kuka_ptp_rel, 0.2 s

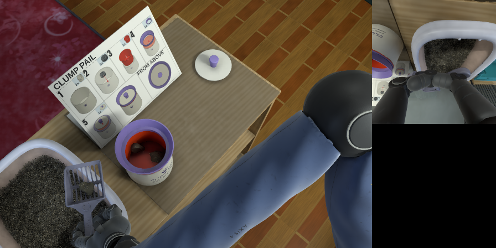R joints 139 13 -118 126 -58 -7 103, 697 68 235, 61 11 -79, -14 99 3, 0, tips 0 -3 165, 15 -27 117, -15 32 178. Torso joints 531. Base. Camera 444 -28 1173, 30 -26 -92, -65 -76 0

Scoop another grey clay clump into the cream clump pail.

PTP_REL {A1 1.91, A2 -1.26, A3 0.12, A4 2.50, A5 -3.83, A6 2.12, A7 10.27}
